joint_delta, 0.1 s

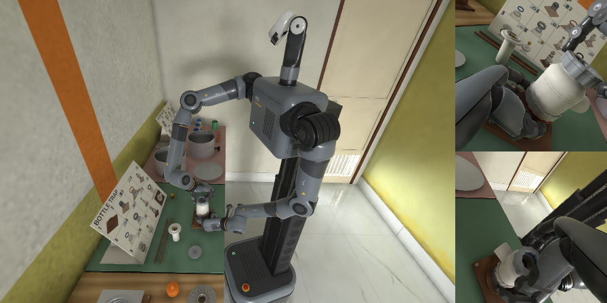R joints 79 22 -127 69 -49 67 26, 369 -79 155, 0 -1 -100, -96 -27 1, 64, tips 17 7 123, 27 86 125, 6 87 125, -13 40 67. L joints -8 8 -52 63 33 19 54, 366 -66 42, 16 -91 -37, -97 -22 12, 35, tips 16 -12 124, 27 -82 125, 6 -45 64, -14 -43 57. Torso joints 878. Base. Camera 501 663 930, -28 -79 -54, -95 30 4

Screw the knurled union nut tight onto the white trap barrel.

R499500501499502499503492t500507500i499494500m500494500r500500500 L500500500500500501500485t506468493i497531492m500501501r500500500 B500500500
